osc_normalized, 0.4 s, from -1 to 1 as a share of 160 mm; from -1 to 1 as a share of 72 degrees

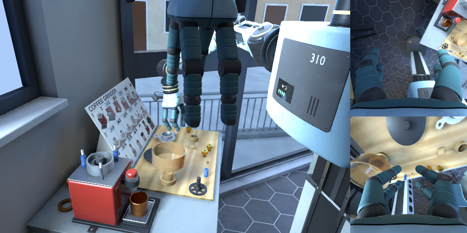R 295 -418 171, -15 13 -98, -63 -77 0, 27, tips 19 -22 131, 19 21 131, -19 22 131, -19 -22 131. L 382 151 506, 0 0 -100, 0 -100 0, 112, tips 19 66 131, 19 -66 131, -19 -66 131, -19 66 131. Base. Camera 460 435 605, -17 -89 -42, -98 17 3

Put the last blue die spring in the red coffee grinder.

[-0.357, 0.364, -0.284, 0.001, 0.001, 0.006, 0.52, 0.000, 0.000, 0.000, 0.000, 0.000, 0.000, 0.000, 0.000, 0.000, 0.000, 0.000, 0.000, 0.000, 0.000, 0.000, 0.000, 0.000, 0.000, -1.00, 0.000, 0.000, 0.000, 0.000, 0.000, 0.000, 0.000, 0.000, 0.000, 0.000, 0.000, 0.000, 0.000, 0.000, 0.000]
